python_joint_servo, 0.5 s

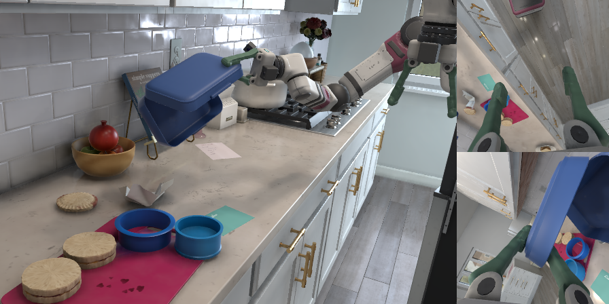R joints 21 39 88 -16 -28 -52, 619 -477 361, 95 -30 3, -4 -23 -97, 4. L joints 93 -1 28 -161 114 -152, 538 -42 347, 0 0 -100, 0 100 0, 100. Torso joints 928. Camera 1454 199 518, -75 -58 -33, -63 77 8
right.servo_j([0.373, 0.676, 1.537, -0.279, -0.488, -0.913])
right.gripper.move(0.004)
left.servo_j([1.628, -0.026, 0.488, -2.808, 1.993, -2.659])
left.gripper.move(0.100)
torso.move(0.928)

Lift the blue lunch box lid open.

right.servo_j([0.235, 0.768, 1.787, -0.220, -0.686, -0.572])
right.gripper.move(0.000)
left.servo_j([1.624, -0.025, 0.500, -2.809, 2.000, -2.657])
